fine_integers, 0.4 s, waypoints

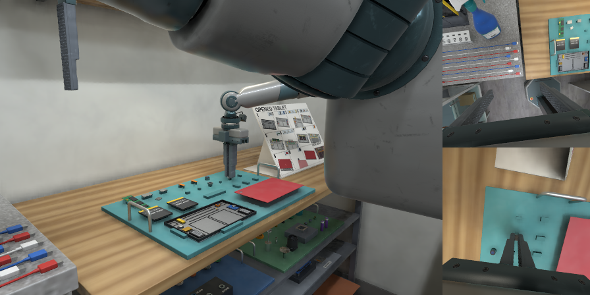R 640 -321 36, 0 0 -100, -100 3 0, 10. L 439 366 350, 0 0 -100, 0 -100 0, 128. Base. Camera -35 497 345, 65 -74 -20, -75 -66 0
64020,-32121,3587,21893,-22506,26,965,43902,36560,34983,-31415,-17,34,12800,0,0,0

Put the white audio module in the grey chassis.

64056,-32097,3658,21947,-22562,26,665,43897,36556,34985,-31410,-16,14,12800,16,6,2
